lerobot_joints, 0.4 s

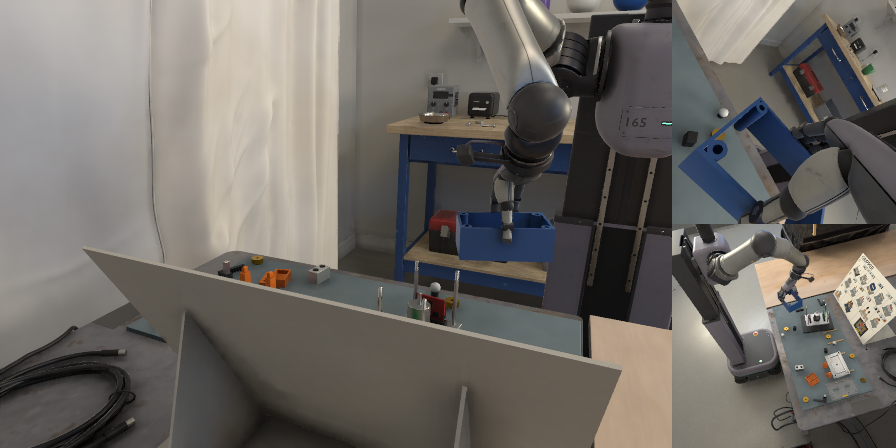R joints 131 27 23 106 140 78 17, 367 -190 919, 0 1 -100, -96 -29 -1, 81, tips 12 -8 104, 18 88 104, 3 86 105, -11 86 103. Torso joints 777. Base. Camera 1098 -103 1146, -85 -43 -31, -45 89 0
{"j1.pos": 130.8, "j2.pos": 26.9, "j3.pos": 22.8, "j4.pos": 106.2, "j5.pos": 140.3, "j6.pos": 78.1, "j7.pos": 16.7, "grip.pos": 100, "thumb_x.pos": 12.3, "thumb_y.pos": -8.1, "thumb_z.pos": 103.8, "index_x.pos": 18.1, "index_y.pos": 88.1, "index_z.pos": 104.1, "middle_x.pos": 3.1, "middle_y.pos": 86.5, "middle_z.pos": 105.4, "ring_x.pos": -10.7, "ring_y.pos": 86.2, "ring_z.pos": 102.6, "t1.pos": 776.8, "forward.pos": 0.0, "left.pos": 0.0, "turn_left.pos": 0.0}

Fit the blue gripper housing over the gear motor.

{"j1.pos": 128.4, "j2.pos": 24.7, "j3.pos": 23.6, "j4.pos": 96.4, "j5.pos": 114.9, "j6.pos": 81.5, "j7.pos": -21.1, "grip.pos": 84, "thumb_x.pos": 12.6, "thumb_y.pos": 18.7, "thumb_z.pos": 106.6, "index_x.pos": 17.5, "index_y.pos": 71.4, "index_z.pos": 107.5, "middle_x.pos": 3.3, "middle_y.pos": 82.5, "middle_z.pos": 105.6, "ring_x.pos": -10.5, "ring_y.pos": 81.9, "ring_z.pos": 103.4, "t1.pos": 776.7, "forward.pos": 0.0, "left.pos": -0.3, "turn_left.pos": 0.0}
